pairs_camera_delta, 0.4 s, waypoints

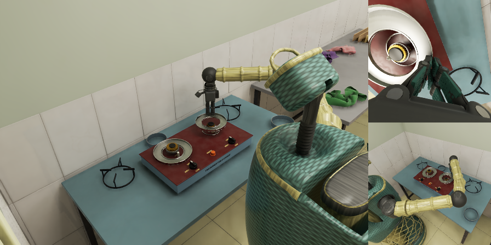R 152 -65 1751, 6 83 56, 3 -56 83, 4. Base. Camera 1080, -6 -83 -56

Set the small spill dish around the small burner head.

position x=+2 y=+28 z=+18 rotation rx=+0.1 ry=-0.1 rz=+0.0 grip=-4 | base forward=+0 left=+0 turn_left=+0.0
